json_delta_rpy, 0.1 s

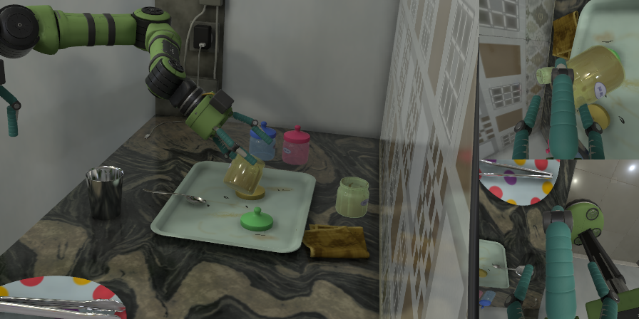R 475 40 242, 0 0 -100, 0 -100 0, 102. L 501 544 138, 61 54 -58, 9 -77 -63, 68. Camera 1416 -116 594, -76 52 -38, 55 84 5

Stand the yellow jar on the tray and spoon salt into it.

{"left": {"position": {"x": -1.7, "y": -5.8, "z": -0.9}, "rotation": {"roll": 3.3, "pitch": 0.5, "yaw": -1.9}, "grip": 0.52}}
